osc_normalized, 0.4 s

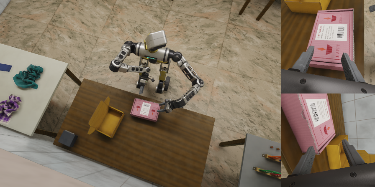R 414 -13 923, 90 0 -43, 43 0 90, 60. L 515 181 936, 23 -74 -63, -94 0 -35, 60. Base. Camera 905 213 2440, -30 -14 -94, -27 96 -6

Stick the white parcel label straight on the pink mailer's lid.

[-0.001, 0.000, 0.005, 0.000, 0.000, 0.000, -0.09, 0.036, 0.180, 0.078, 0.000, 0.000, 0.000, -0.10, 0.000, 0.000, 0.000]
